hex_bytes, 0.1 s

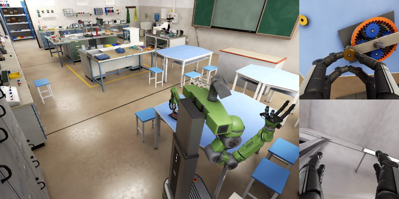R 771 539 819, -7 -99 -10, -96 9 -28, 126, tips 18 -74 147, 18 74 147, -18 74 147, -18 -74 147. L 283 1144 1689, 0 100 -1, 33 -1 -94, 22, tips 19 19 146, 18 -19 146, -18 -6 141, -18 4 141. Base. Camera 1233, 0 51 86, 100 0 0

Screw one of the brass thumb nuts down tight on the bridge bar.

8008008008008008000008008008008008008008008008008008008008077CF80380780CACCF177FB8168118007DB81E8007DB81C800824820800800800
